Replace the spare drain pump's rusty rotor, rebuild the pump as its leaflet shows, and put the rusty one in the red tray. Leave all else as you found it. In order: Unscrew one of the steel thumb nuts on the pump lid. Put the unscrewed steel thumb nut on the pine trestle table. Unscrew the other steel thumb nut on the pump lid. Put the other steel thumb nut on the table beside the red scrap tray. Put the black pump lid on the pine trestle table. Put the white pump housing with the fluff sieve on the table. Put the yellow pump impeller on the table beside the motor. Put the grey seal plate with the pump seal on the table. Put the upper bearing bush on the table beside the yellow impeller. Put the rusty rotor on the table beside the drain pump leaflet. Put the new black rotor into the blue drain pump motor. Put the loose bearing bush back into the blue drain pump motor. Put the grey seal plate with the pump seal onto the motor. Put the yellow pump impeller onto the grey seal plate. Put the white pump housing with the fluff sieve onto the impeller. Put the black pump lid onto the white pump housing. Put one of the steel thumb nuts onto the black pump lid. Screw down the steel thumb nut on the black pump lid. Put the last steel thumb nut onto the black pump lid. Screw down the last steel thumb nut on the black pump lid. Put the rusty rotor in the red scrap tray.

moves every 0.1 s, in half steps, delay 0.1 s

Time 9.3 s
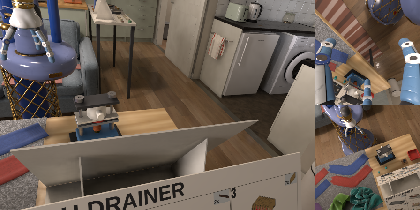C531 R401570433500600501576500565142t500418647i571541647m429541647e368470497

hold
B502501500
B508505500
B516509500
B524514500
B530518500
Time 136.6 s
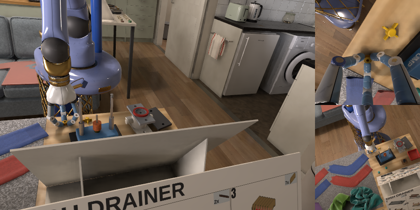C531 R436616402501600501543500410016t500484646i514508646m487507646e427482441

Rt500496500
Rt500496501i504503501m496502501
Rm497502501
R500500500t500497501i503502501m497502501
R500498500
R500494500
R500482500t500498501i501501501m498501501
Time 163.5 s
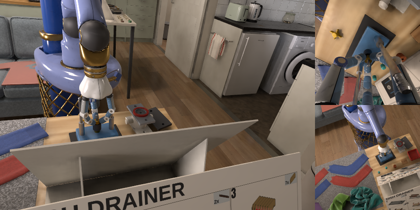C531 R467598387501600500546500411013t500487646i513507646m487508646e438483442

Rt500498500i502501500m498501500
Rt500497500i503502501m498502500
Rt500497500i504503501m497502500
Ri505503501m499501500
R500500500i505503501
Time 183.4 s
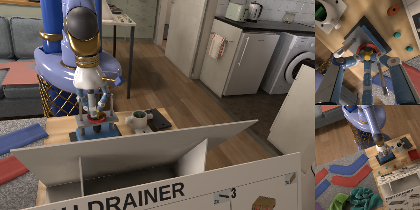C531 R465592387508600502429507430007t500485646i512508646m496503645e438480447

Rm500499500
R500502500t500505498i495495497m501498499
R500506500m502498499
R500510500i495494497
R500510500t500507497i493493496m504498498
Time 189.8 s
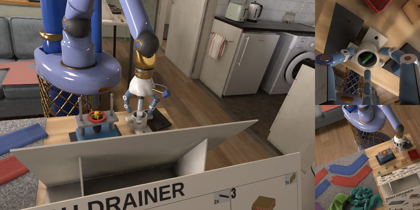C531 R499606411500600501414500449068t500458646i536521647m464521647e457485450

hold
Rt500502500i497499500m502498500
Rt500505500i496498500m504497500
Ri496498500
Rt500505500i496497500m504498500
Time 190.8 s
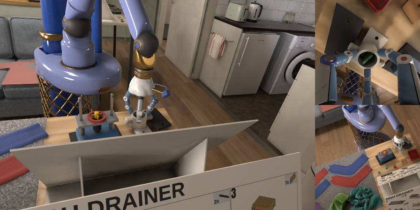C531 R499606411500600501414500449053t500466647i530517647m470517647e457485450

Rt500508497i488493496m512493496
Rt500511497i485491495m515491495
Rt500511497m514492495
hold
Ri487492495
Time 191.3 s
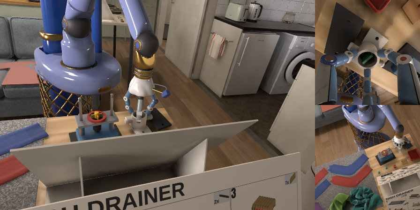C531 R499606411500600501414500449050t500467646i529517646m471516646e457485450

hold
R500498500
R500484500
R500464500
R498432500500498500500
R497404497500494500500
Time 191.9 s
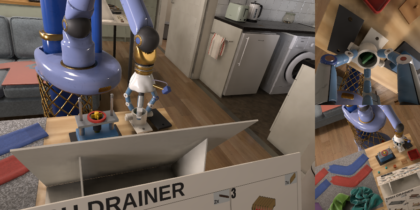C531 R499598411500600501414501448050t500467646i529517646m471516646e454482453

R489390490500484500500
R480386484500472500500
R470390477500456500500
R457396467500440502500
R444410456500422502500
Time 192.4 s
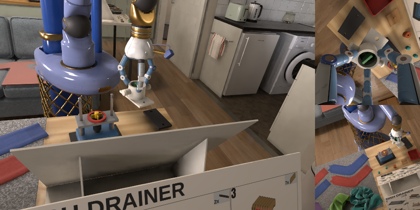C531 R493572407501600500430501428050t500467646i529517646m471516646e444476461

R434422448500406502500
R427442446500398502500
R427464444500396502500
R429490443500398502500i488491496
R434508448500406502500
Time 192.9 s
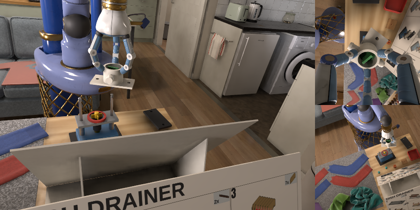C531 R476556393501600500511500401050t500467646i529517646m471516646e436474461

R452520464500434502500
R475524481500464500500
R492518494
hold
hold
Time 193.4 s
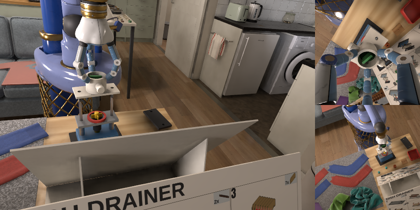C531 R467561386500600501551501414050t500467646i529516646m471516646e434475456

hold
R500510500
R498520500
R499522502
R500518502
R500512500
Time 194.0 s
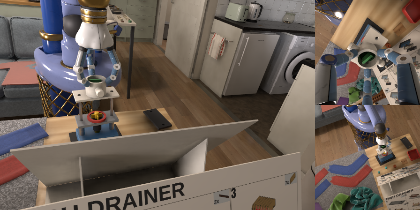C531 R467565386500600501551501414050t500467646i529516646m471516646e434475455

hold
hold
hold
R500502500
R500504500
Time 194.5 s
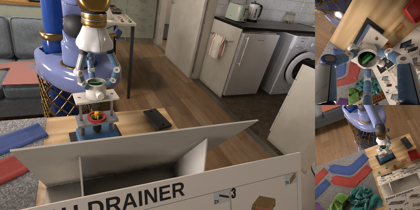C531 R467566386500600501551501414050t500467646i529516646m471516646e434476455

R500508500500502500500
R500510500
R500510500
R500506500
hold
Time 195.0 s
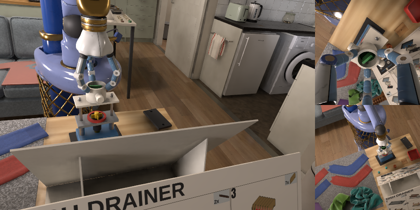C531 R467569386500600501550501413050t500467646i529516646m471516646e434476454

R500500500
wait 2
R500506500
R500518500i487491495m512492496
R500532500
R500542500
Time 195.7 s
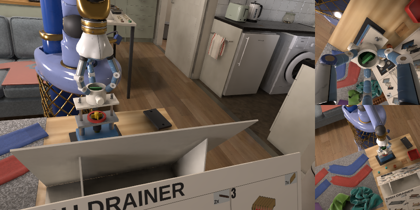C531 R467571386500600501550501413050t500467646i529516646m471516646e435477453

R500544500
R500540500
R500530502
R500520502
R500508500
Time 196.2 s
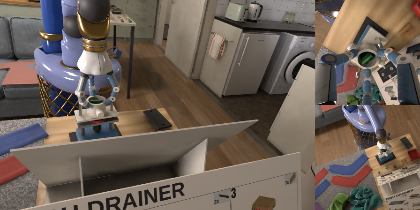C531 R467581386500600501550501413050t500467647i529516646m471516646e436478449

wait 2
Rt500506498i494496498m506496498
Rt500501500i499500500m501500500
Rt500499500i501500500m499500500
Rt500498500i501501500m499501500
Rt500498500i502501500m498501500
Rt500497500i502501500m498501500
Rt500493500i506503500m494503500
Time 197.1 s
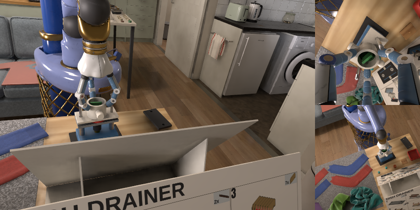C531 R467582386500600501550501413056t500464647i531518647m469517646e436479449

Rt500492500i505503500m495503500
Rt500493500m496503500
Rt500498500
R500498500
R500496500t500501500
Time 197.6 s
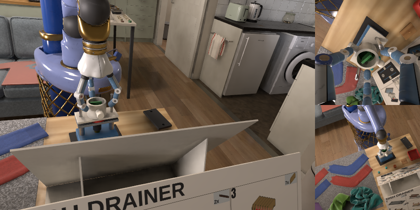C531 R467582386500600501550501413068t500456646i536520647m464521646e436479449

R500488500t500501500
R500474500
R500450502
R505424505
R520418516t500495500i505504500m495503500
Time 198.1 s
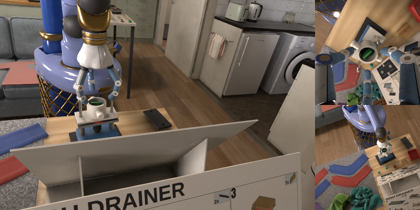C531 R467574386500600501550500413068t500457647i536520647m464521646e435477452

R542438535
R560474551i505503500
R575508564500498500500t500498500
R581536569
R580552567
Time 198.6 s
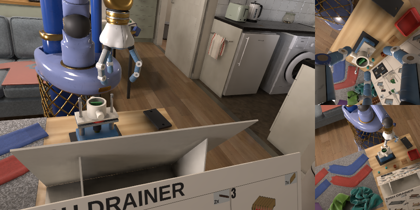C531 R484567401500600500551500414079t500452647i541524647m459523646e438474460

R575562564e526510488
R572568561
R568572558502498500500
R566576558
R563580555
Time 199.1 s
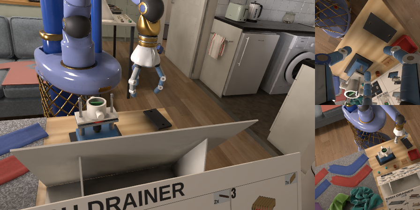C531 R502586417499600501551502414079t500452647i541524647m459523646e448478456

R557580548
R542570535
R524552521
R511530510
hold
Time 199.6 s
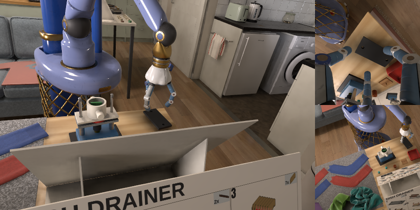C531 R512602425499600501551502414079t500452647i541524647m459523646e458485452

hold
hold
hold
R500512498
R500524498
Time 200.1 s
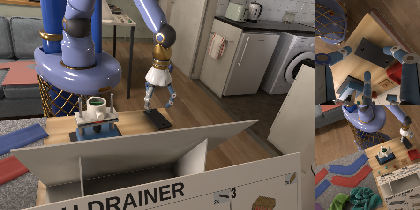C531 R512602425500600501551501414079t500452647i541524647m459523646e458485452

R500538498
R500544500
R500540500
R500526500
R500512500
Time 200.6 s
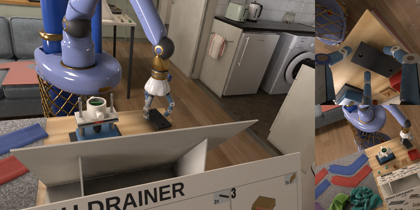C531 R512612425499600502551502414079t500452647i541524647m459523646e463489449

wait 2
Rt500503500i498499500m502499500
Rt500505500i496498500m504498500
Rt500505500
Rt500505500i496498500m504498500
Rt500505500i496498500m504498500
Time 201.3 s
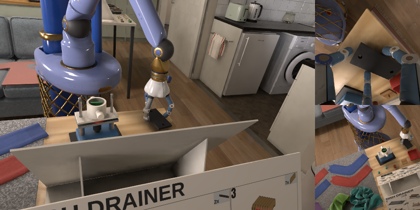C531 R512613425500600501551501414073t500456647i539522647m462522646e463489448

Rt500505500i496498500m504498500
Rt500505500i496497500m504498500
Rt500501500i499499500m501500500
Rt500504499i494496499m506496499
Rt500509498i488494497m512493497
Rt500512497i485492496m515491496
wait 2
R500484500m514493496
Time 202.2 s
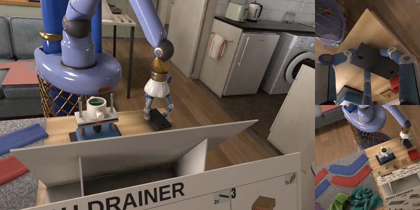C531 R512613425500600501551501414062t500463646i535520646m465519646e463489448

R498464499
R495434495498496500500
R490410492500492500500
R477396483500482500500
R464396472500470500500
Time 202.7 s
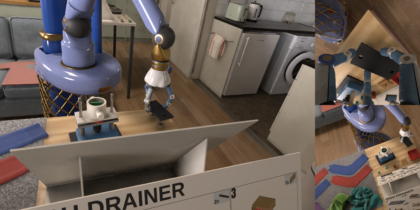C531 R511600424500600501554501416062t500463646i535520646m466520646e457484452

R449406461500456500500
R436418450500446502500
R426432440500440502500
R420444435502434501500
R415458432500430502500
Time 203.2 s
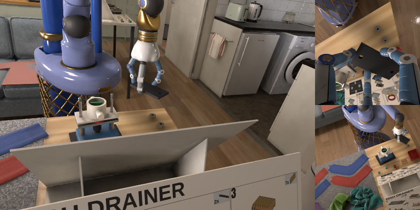C531 R497577413501600500583500445062t500463646i535520646m466520646e441476458

R413470429500426502500
R410480427500424500500i485494496
R410488427500424500500
R413498431498428500500
R421506437499434502500
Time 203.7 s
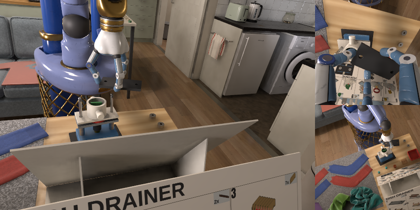C531 R474569394501600501600499509062t500463646i534520646m466520646e432475456

R443510454499452502500
R466510471498470500500
R485508489
hold
hold
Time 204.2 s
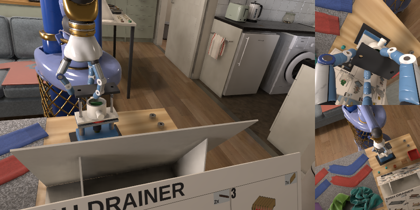C531 R461571383501600501589499546062t500463646i534520646m465520646e428477450

hold
R500506500500498500500m515494496
R500514500
R498518500e493504489
R498518500
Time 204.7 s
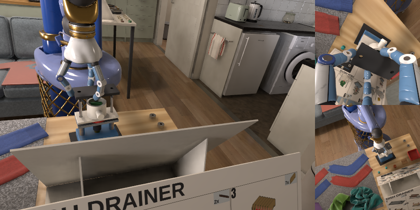C531 R461573383501600501589499547062t500463646i534520646m466520646e428477450

R500516500500500500500
R502512500
R500506500
hold
hold
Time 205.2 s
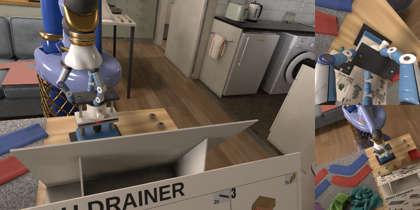C531 R461577383500600501588499547062t500463646i534520646m466520646e427478448

hold
R500502500
R502506500
R502510500
R502514500
R500514500
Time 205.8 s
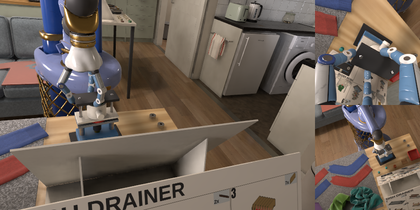C531 R461578383500600501588499547062t500463646i534520646m466520646e427478447

R500510500
R500506500
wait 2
Rt500504499i492497499m508497499
R500500500t500499500i499500500m500500501
Ri501500500m499500500
Rt500499500i501501500m499501500
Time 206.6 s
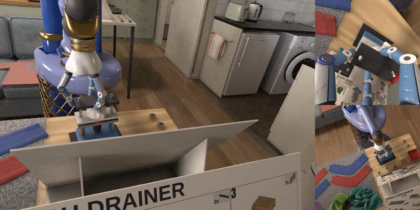C531 R461580383500600501588499547066t500462646i536521647m464521647e427479446

Rt500498500i502501500m499501499
Rt500497500m498502500
Rt500494500i504502500m496502500
Ri503502500m497502500
Ri501501500m499500500
hold
R500498500
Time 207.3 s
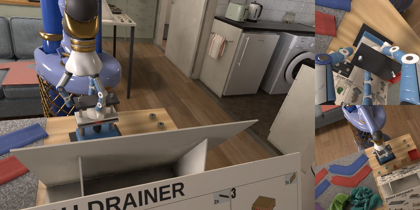C531 R461580383500600501588499547074t500456646i539523646m461523646e427479446

R500496500
R500486500
R500472500
R505454505500498500500
R516436515500494500500
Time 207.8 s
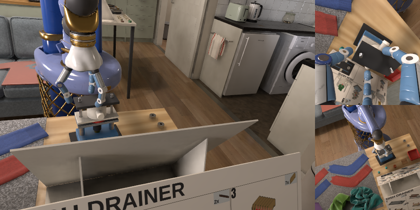C531 R461576383500600501588499547074t500456646i539523647m461522646e427478447

R539440534500484500500t500505500i495497500m505497500
R567460556502472500500t500511500i491494500m510495500
R585486570502464501500t500512500i490494500m510494500
R592508574500462500500t500511500i490494500m510494500
R593526576500460500500t500504500i496497500m504498500
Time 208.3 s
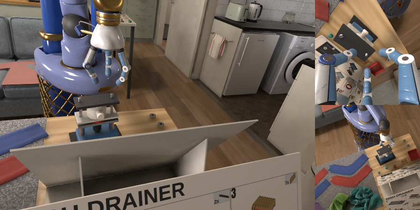C531 R479567398500600500574500568051t500468646i529517647m471517647e431474457

R588538575502462500500t500503499i495497498m505497498
R585548572502464500500t500501500i498499500m502499500
R580558567500466498500t500504500i496498500m504498500
R575568562500468498500t500503501
R568578558501470498500t500499500i499500500m500500501
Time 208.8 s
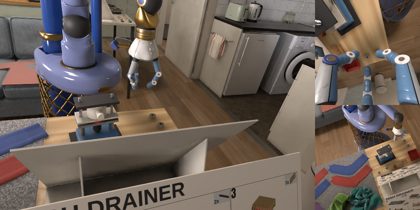C531 R499578415499600500550500587041t500472646i525514646m475514646e438476454

R559588549501474498500t500504499i494497498m506497498
R544594537500480498500t500502500i499499500m501499500
R528586524500488500500t500504499i496498499m504498498
R513564511t500506498i493496497m508495497
R503536503500498498500t500499501i501501501m499501501
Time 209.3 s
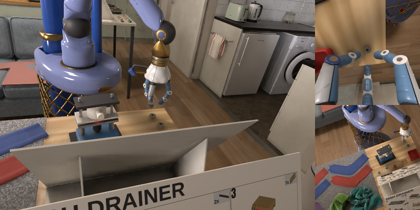C531 R511601426499600501533499594033t500475646i521512645m479512645e451485444

R498514500
hold
Ri502501501
Rm499500500
hold
R500500500
R502510500
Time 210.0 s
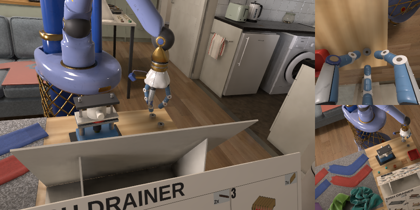C531 R511604426500600501533499595036t500474647i522513647m478513646e453487443

R502522500
R501538498
R501546498
R500540500
R500526500
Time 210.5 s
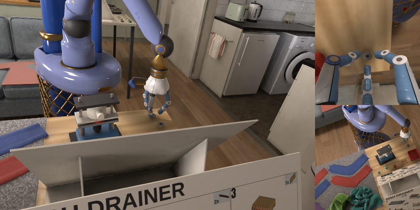C531 R512613426500600501533499594036t500474647i522513647m478513646e457492439

hold
hold
R500500500
Rt500506500i496497500m504498500
hold
Rt500506500i496497500m504498500
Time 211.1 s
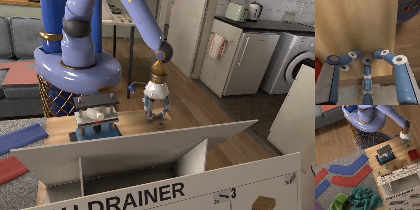C531 R512615425500600501533499594032t500477647i521512647m479512646e458493439

Rt500506500i495497500m504498500
Rt500506500i495498500m504498500
Rt500501500i495497500m504498500
Rt500502499i498499499m501499500
Rt500506497i494496496m505497497
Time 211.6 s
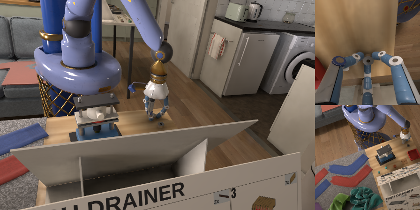C531 R512615425500600501533499594022t500482648i517510648m483510647e458493439

Rt500510496i489494494m510494495
Rt500512495i487492493m513493493
hold
Rt500508496i489493495m510494495
Rt500507497i491494496m508495496
